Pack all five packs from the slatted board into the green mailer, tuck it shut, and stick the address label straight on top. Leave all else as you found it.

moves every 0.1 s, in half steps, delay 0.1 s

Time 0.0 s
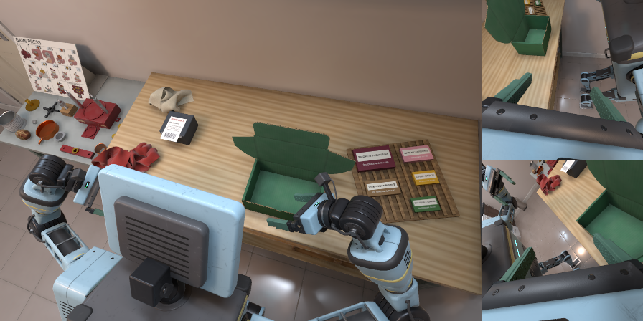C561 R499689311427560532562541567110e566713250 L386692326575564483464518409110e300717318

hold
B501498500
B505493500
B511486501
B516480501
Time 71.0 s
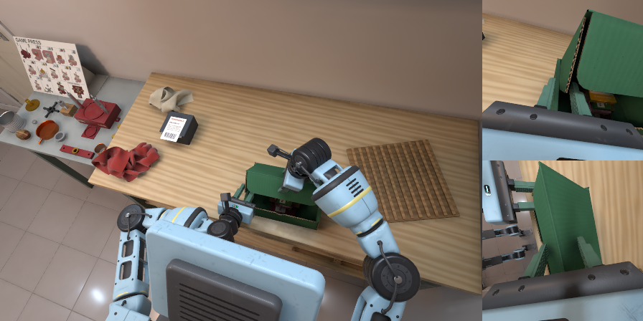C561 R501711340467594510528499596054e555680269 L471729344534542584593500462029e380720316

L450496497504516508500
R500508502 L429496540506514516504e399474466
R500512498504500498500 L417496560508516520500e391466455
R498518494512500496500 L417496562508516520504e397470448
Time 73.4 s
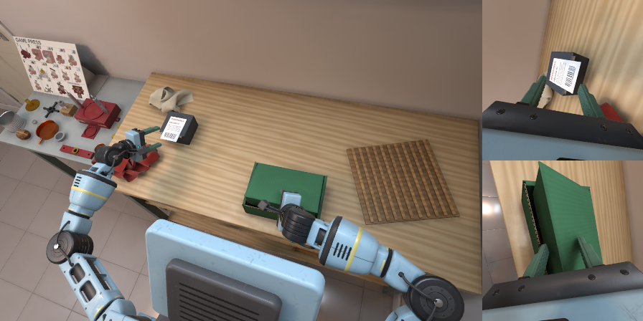C561 R498728331482579559524445580055e573682257 L383728405550556567482582445060e337705294

hold
R500500500488500504500 L504510506
R500500498478500507500 L508522512
R500500496476500507500 L514530516
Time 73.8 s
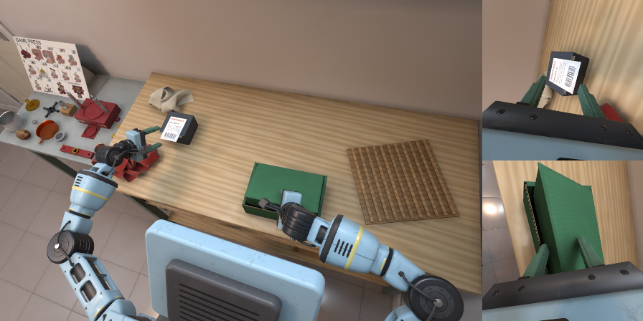C561 R498728331480582554525451583055e573682257 L384730406549555567482582445060e338705294

R500502494474500507509 L514532518
R498504492474500509500 L514526518
R496506490476500509518 L514518518
R494508484478500507500 L512514516
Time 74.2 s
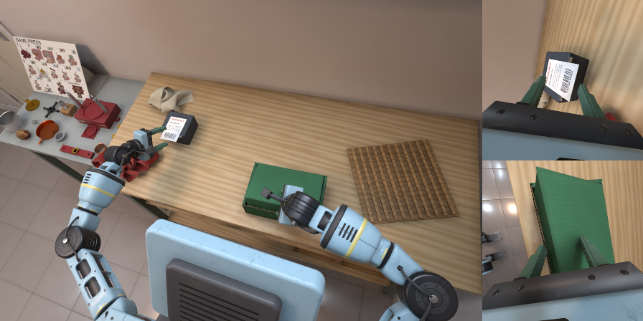C561 R498728329475589538527468591071e571683259 L387736409549555567482582445060e341707298

R494508484480500504508e492498506 L510512514500502500482
R494514482484500504500 L506508508
R496516486492500502500 L502504502500500500470
R498520490496500502500 L500500500
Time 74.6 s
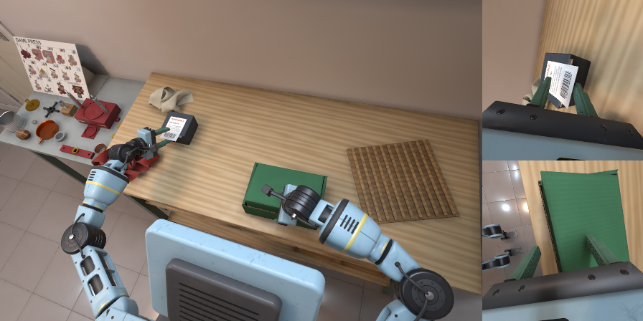C561 R497730326472592527528481594086e570683260 L389738412550555566482582446036e344709300

R498520494496500500500 L500498500500500500472
R498520496496500500500 L500500500
R498520498496500502500
R498520498
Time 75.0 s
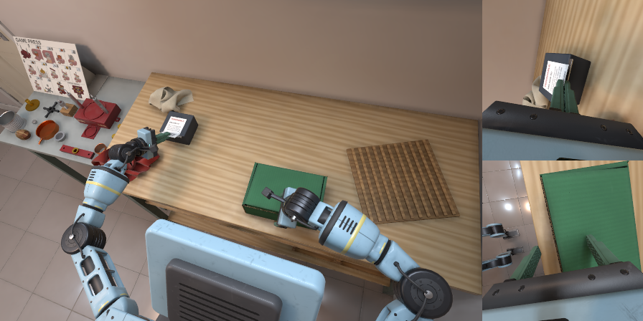C561 R497734325472593525528483595086e570685260 L389738412550555566482582446000e345709300

R500518498496500500500
R500516498496500500500
R500512500
R500508500
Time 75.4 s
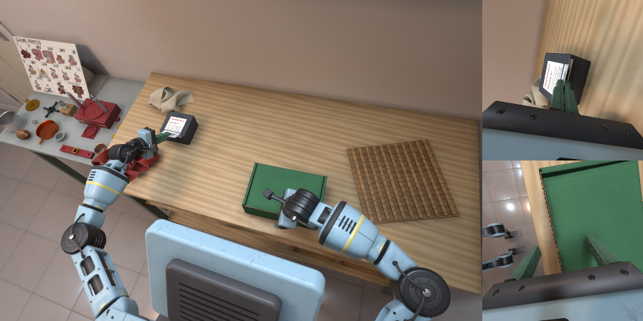C561 R496737325471593524528485595086e570687261 L389738412550555567482582446000e345709300

hold
R500508500496500500500
hold
hold
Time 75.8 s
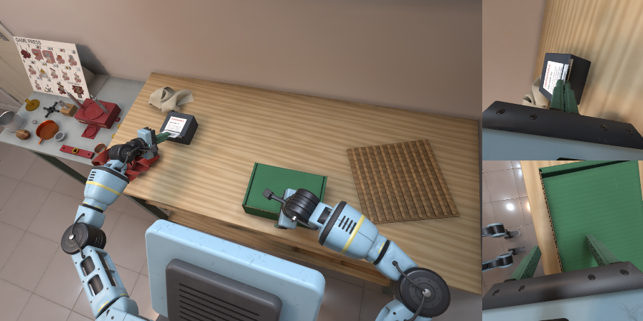C561 R496737325471593523528485595086e570687261 L389738412550555567482582446000e345709300

R500490500 L500486500
R504472502496500502486 L500466500
R522452515496500504500 L500434500
R545446531494500506469 L502412496e502458504
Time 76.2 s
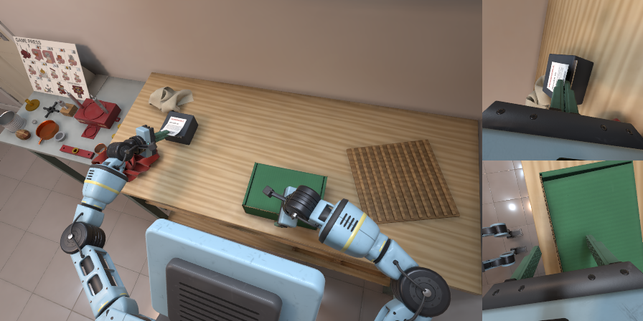C561 R497733325470593522528487595077e570687261 L389733412550556566482582445000e345707300

R559450541492498508500 L518404488
R567458546492498510478 L535412477
R567462546492500510500 L559444463
R563466545492500508488 L579476448500498500500
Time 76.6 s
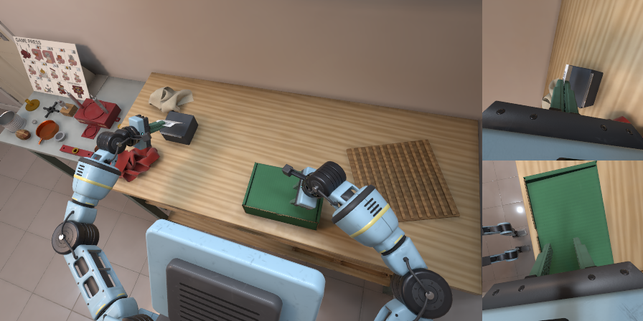C561 R511722334464592516528494596036e570686261 L395713408550555567482582446000e344699300

R549474535494500506500 L589492442
R535482523496500504500 L593496440
R518490512 L593500440
L593500440
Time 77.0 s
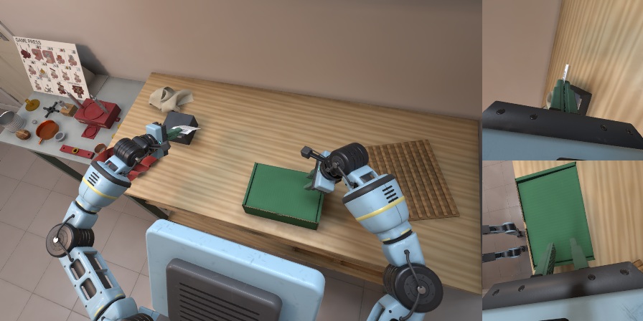C561 R520717341459591512527500596028e566686263 L414712395549555567482582446000e342697298

R500500500500502500500 L593502440498498500500e516486512
L593502440e524482517
R500502500500500500500 L593500440e531484521
L593502440e537488525
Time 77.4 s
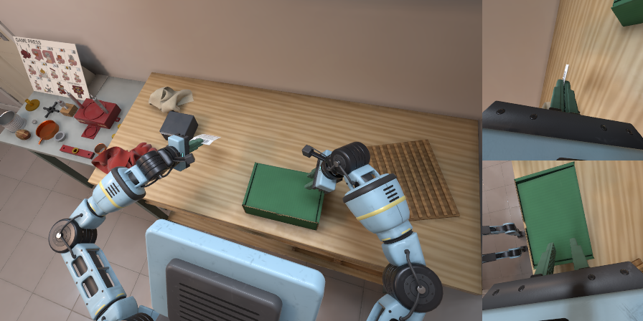C561 R521717341459591512528500596028e566686263 L435712382548556568483582445000e346694301

L591500440e543486527
L591500440
L593500440500498500500
L593500442
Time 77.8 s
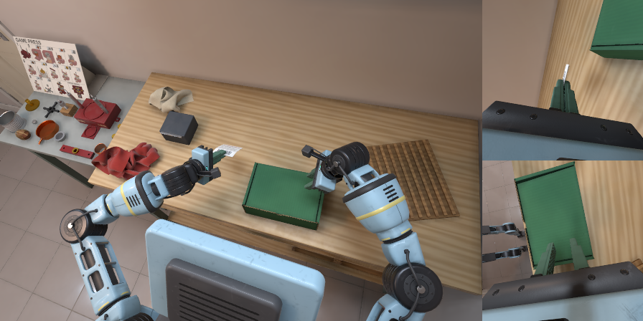C561 R520717341459591512528500596028e566686264 L455712369548556568483582445000e355691306

L593502440e575484530
L593502440e579478526
L591500440
L591500440500498500500
